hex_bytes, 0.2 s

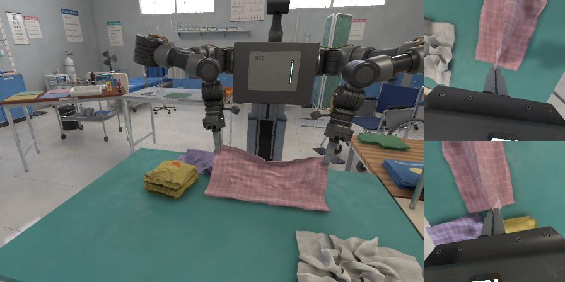R 23 351 808, 10 96 -27, -28 -24 -93, 2. L 388 353 714, -23 96 -18, 24 24 94, 2. Base. Camera 1277, 0 37 93, 100 0 0

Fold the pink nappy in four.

80F92C7C47E3825802FFF80C6CC7CF81B8287FDFFF800800800
